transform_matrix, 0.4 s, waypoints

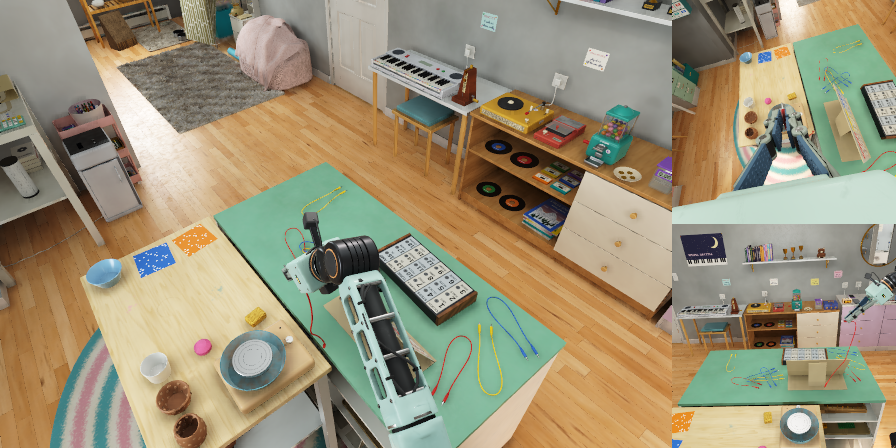R 596 -16 655, 69 15 -71, 21 -98 0, 8. Base. Camera 7 132 1342, 67 -29 -68, -45 -89 -6
matrix: 0.691 0.214 0.690 0.596 0.150 -0.977 0.152 -0.016 0.707 -0.002 -0.707 0.655; gripper: 0.008
base: 0.000 0.000 0.000

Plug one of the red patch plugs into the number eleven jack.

matrix: 0.691 0.214 0.690 0.597 0.150 -0.977 0.153 -0.017 0.707 -0.003 -0.707 0.655; gripper: 0.000
base: -0.021 -0.038 0.046
